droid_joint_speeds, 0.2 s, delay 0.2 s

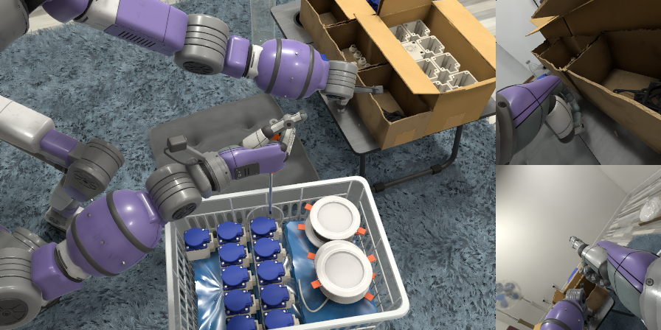R joints 68 0 -50 97 -151 19 -102, 545 253 578, -9 100 0, 100 9 0, 0, tips 66 95 79, 22 43 69, 5 43 69, -12 40 67. L joints 83 30 -3 34 -12 -73 102, 569 576 282, 7 3 -100, 39 -92 0, 0, tips 18 -38 106, 19 -55 108, 7 -43 71, -10 -40 63. Torso joints 21. Camera 751 -225 1166, -29 50 -82, 89 44 -4

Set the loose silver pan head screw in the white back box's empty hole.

[0.00, 0.00, 0.00, 0.00, 0.00, 0.00, 0.00, 1.00, 0.000, 0.000, 0.000, 0.000, 0.000, 0.000, 0.000, 0.000, 0.000, 0.000, 0.000, 0.000, -0.03, 0.01, 0.01, 0.09, 0.01, -0.06, -0.02, 1.00, 0.000, 0.000, 0.000, 0.000, 0.000, 0.000, 0.000, 0.000, 0.000, 0.000, 0.000, 0.000, 0.000]
